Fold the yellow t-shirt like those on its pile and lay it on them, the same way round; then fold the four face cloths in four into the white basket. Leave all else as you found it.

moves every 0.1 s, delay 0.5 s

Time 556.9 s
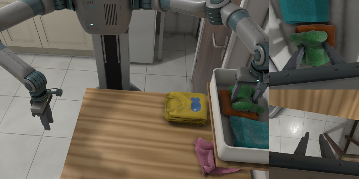C547 R402762438499599490492490401035e340666496 L610707430501599512400500509071e589650504

L499498502500500500490
L499498502500500500490
L498498502500500500490
L498498502500500500490
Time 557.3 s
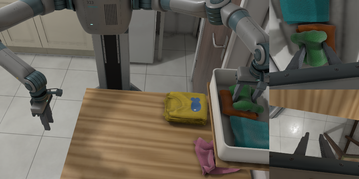C547 R402762438499599490492490401035e340666496 L610706430501599512400500509055e589649504

L498498502500500500490
L499498502500500500490
L498499502500500500490
L499498502500500500490
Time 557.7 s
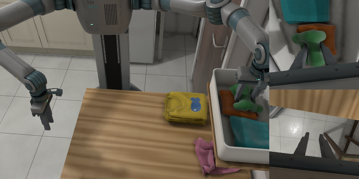C547 R402762438499599490492490401035e340666496 L610706430501599512400500509037e589649504

L498498502500500500490
L499498502500500500490
L499499502500500500490
L499499502500500500490
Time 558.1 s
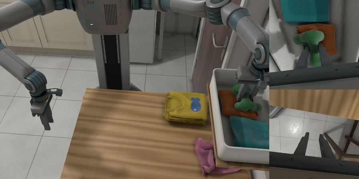C547 R402762438499599490492490401035e340666496 L610706430501599512400500509023e589649505

L498499502500499500490e494499495
hold
hold
hold
hold
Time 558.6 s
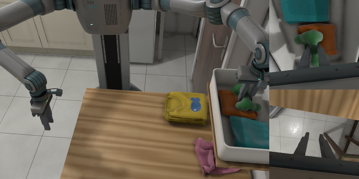C547 R402762438499599490492490401035e340666496 L610705430501599512400500509020e588649504

L499499502
hold
hold
hold
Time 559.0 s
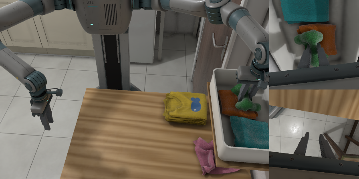C547 R402762438499599490492490401035e340665496 L610705430501599512400500509020e588648504

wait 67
L498490502499500498500
L498482502499500497500
L497474502499500496500
L497472503500500496500
L497471502499500495500
L497471502499500495500
L496471501499500495500
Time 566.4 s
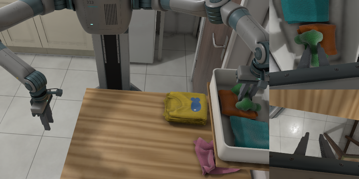C547 R402762438499599490492490401035e340665496 L610704430502599512400501509020e588648504

L496471501499500495500
L495470501498500494500
L495471501
L497479502499500496500
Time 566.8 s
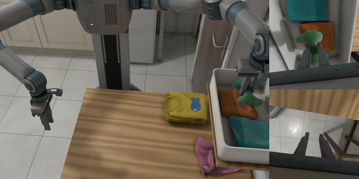C547 R402762438499599490492490401035e340665496 L609696430506599511400505509020e587644505

L498488502e488494495
L499495502500500498500
hold
hold
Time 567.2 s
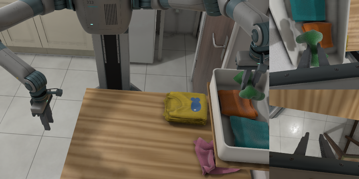C547 R402762438499599490492490401035e340665496 L608687430510599510401510509020e584639505

hold
L499499502
L497491501499500498500
L492477501497500498500
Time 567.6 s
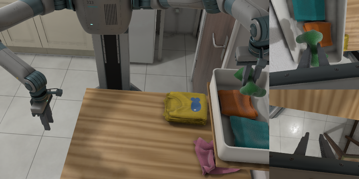C547 R402762438499599490492490401035e340665496 L608683430512599510401511509020e582636505

L485466500496500498500
L479465501495500498500
L472472502496502498500
L466483502497505499500
L458490502498507499500e498489506
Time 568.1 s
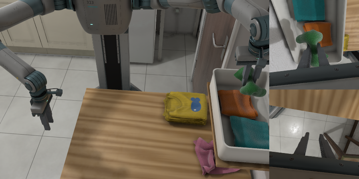C547 R402762438499599490492490401035e340665496 L608682430513599509401512509020e582636505

L450495502499508500500e497490504
L444496502499509500500e494490502
L440497502499510500500e492491500
L440499502499510500500e490493497
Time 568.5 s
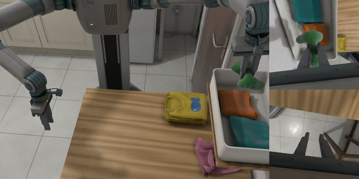C547 R402762438499599490492490401035e340665496 L602673429514599505401514509020e581631507

L441502502500510501500e488496493
L442508501501510502500e486500490
L443514500501510503500e486503488
L444518499501510503500e486505487
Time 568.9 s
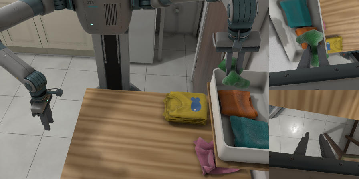C547 R402762438499599490492490401035e340665496 L588670429515599502402514517020e581627510

L446521500501510503500e487506487
L448522501501510504500e487507486
L450524503502511504500e487508485
L452525503502511504500e487510484
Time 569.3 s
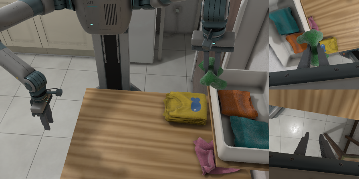C547 R402762438499599490492490401035e340665496 L569671429514599500405514527019e579624510

L454526504503511503500e486511484
L455529504503510503500e485512483
L456530505503510503500e485513483
L457532505503510503500e485515483
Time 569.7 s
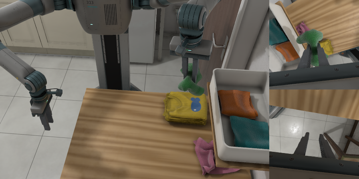C547 R402762438499599490492490401035e340665496 L551678428511599500407511536019e575625506

L458533505503511503500e485516484
L459534505503511503500e483517482
L460535504503511503500e483518483
L460536505503511503500e483519483
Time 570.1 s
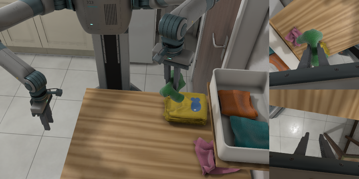C547 R402762438499599490492490401035e340665496 L536686428508600501412507546019e572628502

L461536504502511504500e483521482
L468530504502509503500e486518486
L480519503e490513490
Le494508494
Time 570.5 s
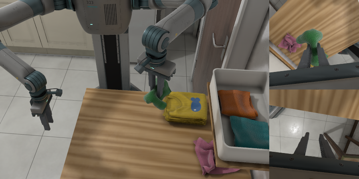C547 R402762438499599490492490401035e340665496 L522697429506600504417503555019e567632497

hold
L500499502500502501500
hold
L501499501501502501500
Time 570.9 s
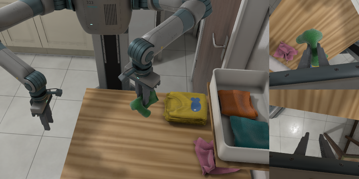C547 R402762438499599490492490401035e340665496 L509709430503600506423498564019e562637492

L500499501501502501500
hold
L500499501500502501500
hold
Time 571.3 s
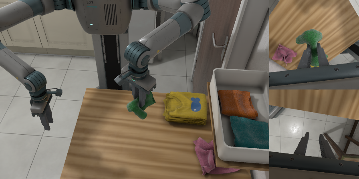C547 R402762438499599490492490401035e340665496 L507711430502600506424498565019e561639491

hold
hold
hold
L489511502500508500500
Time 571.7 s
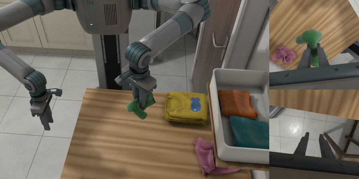C547 R402762438499599490492490401035e340665496 L507711430502600507425497566019e561639491

L477524503500515499500
L467535503500521499500e474517483
L464539503500524499500
L464542502500524499500
L465543503499524499500
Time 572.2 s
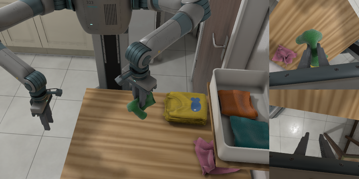C547 R402762438499599490492490401035e340665496 L507711430501600507425497566019e562639491

L466544503499524499500
L467544503499524498500e468524485
L468544502499524498500
L468543502499524498500
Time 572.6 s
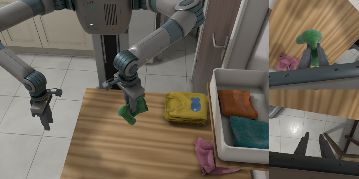C547 R402762438499599490492490401035e340665496 L497722430504600506441498580019e556643487

L470543503499524499500
L472542503499524499500
L474541503499524499500e471527491
L476540504500523499500e471527492
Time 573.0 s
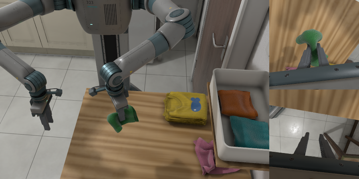C547 R402762438499599490492490401035e340665496 L486737430508600504463499593019e547651481

L477540504499517499500e471526493
L479539505
L481537505
L485533505
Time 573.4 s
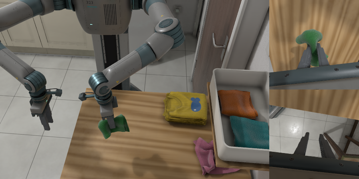C547 R402762438499599490492490401035e340665496 L476751431510599502488500599019e538659478

L490528506
L495522509
L499518513
L501515518
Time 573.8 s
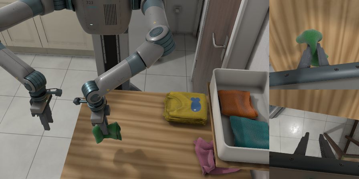C547 R402762438500599490492490401035e340665496 L469764431512599499504500600019e529667475

L502513522e501505499
L503512523
L503512523
L503513523
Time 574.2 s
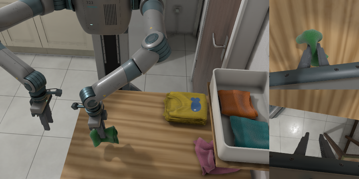C547 R402762438500599490492490401035e340665496 L465774433512599499504500600019e525674475

L503512523
L503511523
L503511524
L503510524e501504500
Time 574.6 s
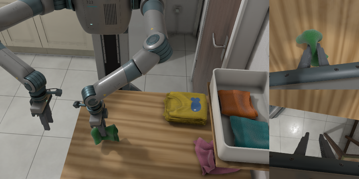C547 R402762438500599490492490401035e340665496 L465778440512599499504501600019e526675475

L503507518
L502503511
hold
hold
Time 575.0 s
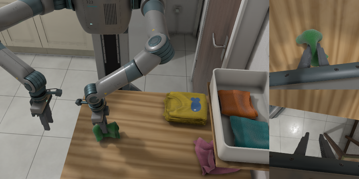C547 R402762438500600490492490401035e340665496 L466783447512599499504501600019e529676475

hold
hold
hold
L502499500
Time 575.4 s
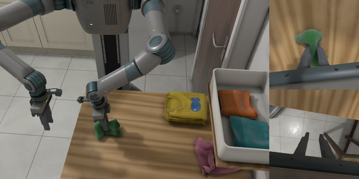C547 R402762438500599490492490401035e340665496 L466785452512599499504501600019e530676475

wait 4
L501501507
L501503513
L501505517
L501505517
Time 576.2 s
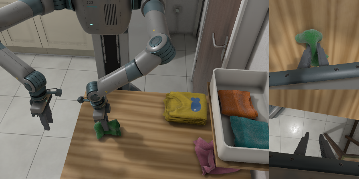C547 R402762438500599490492490401035e340665496 L467785452512599499504500600019e530676475

L501505515
L501505512
L501505510501501499500
L500505508
L500503506
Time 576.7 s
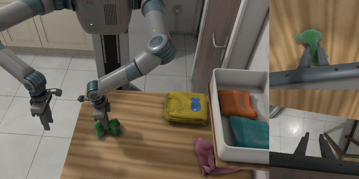C547 R402762438500599490492490401035e340665496 L467786455512599499504501600019e530677475

hold
hold
hold
L501501502501502500505
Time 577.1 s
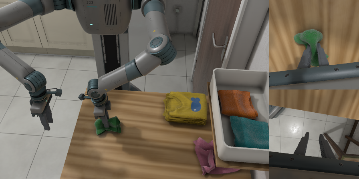C547 R402762438500599490492490401035e340665496 L467788458512599499504501600019e530678475

hold
L501501502500500500510
hold
L501501501500499500510
L501501501501500500500
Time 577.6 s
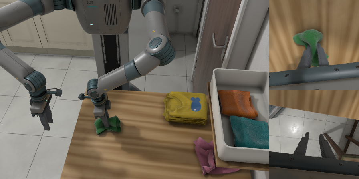C547 R402762438500599490492490401035e340665496 L466789460512599499504500600019e530678475

L501501500502500500511
L501501500503500500500
L500501500503500500511
L500500500503500500500
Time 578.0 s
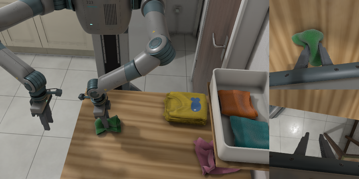C547 R402762438500599490492490401035e340665496 L466789460512599499505500600031e530678475

L500500500503500500511
L501500499
L501501498501500500512
hold
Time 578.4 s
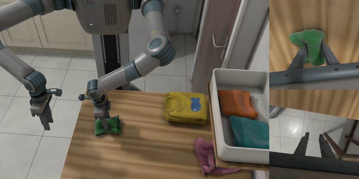C547 R402762438500599490492490401035e340665496 L466789460512599501504499600052e530679475

L501500499500500500511
L501500499
R501499501 L501500498
Le498500500
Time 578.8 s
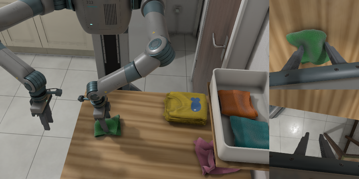C547 R402762438500599490492490401035e340665496 L466789460513599504504495600073e529680475

hold
hold
hold
L501499498504500500507
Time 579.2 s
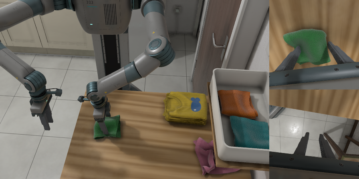C547 R402762438500599490492490401035e340665496 L466789459513599504504496600096e529680475

L500497495507500499514
L500495491509500499500
L499495489509500499500
L499496487508500500500
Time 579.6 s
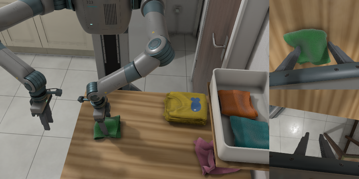C547 R402762438500599490492490401035e340665496 L466789458512599504504496600096e529679475

L499497486506500500500
L499497483505500500500
L499497480504500500500
L499497477504500500500
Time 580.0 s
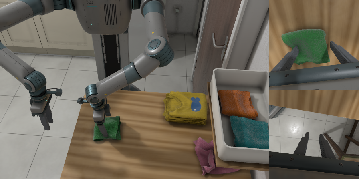C547 R402762438500599490492490401035e340665496 L466788457513599509504490599109e528681475

L499498474504500500500e477511500
L498498471504500500500
L498499471504500499500
L498499479
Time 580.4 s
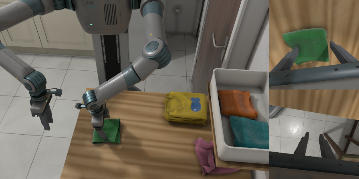C547 R402762438500599490492490401035e340665496 L466787452513598516504483598109e525683475

hold
L501500496
hold
hold
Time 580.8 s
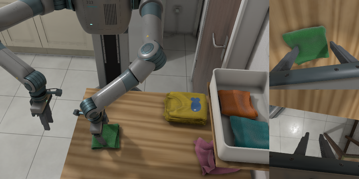C547 R402762438499599490492490401035e340665496 L465786444514597521504478598109e520686475

hold
L501493500499500500496
L501486499497500501490
L501482500496500501500
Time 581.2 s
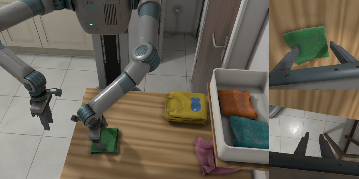C547 R402762438500599490492490401035e340665496 L464786439514596523504476597109e515688475

L502483501495500501483
L502487503492501501500
L502491506488501502483
Re502503498 L501494511484502503500e524476500
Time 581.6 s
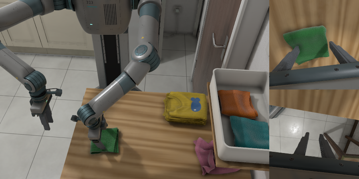C547 R402762438500599490492490401035e340665496 L464785438514596522504477597099e515688475

L501495516483502504483e526473501
L501496523483502504500
L501498526484502504500
L501498521489501503500
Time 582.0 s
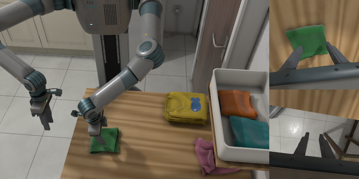C547 R402762438500599490492490401035e340665496 L465781438513598516505484599068e519683474

L500499512
hold
hold
hold
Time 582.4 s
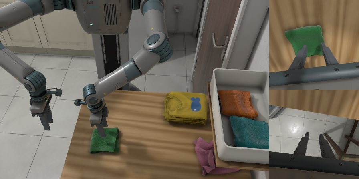C547 R402762438500600490492490401035e340666496 L465779443510599496507503600048e527674475

hold
L502508503499497501500
L504518503498494501500
L504524504497492500500
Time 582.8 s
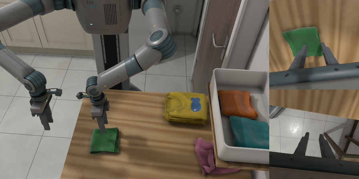C547 R402762438500599490492490401035e340666496 L464779447508599489508511599048e530670475

L503524503497491500500
L501519502e492513499
L501516502
L501512502
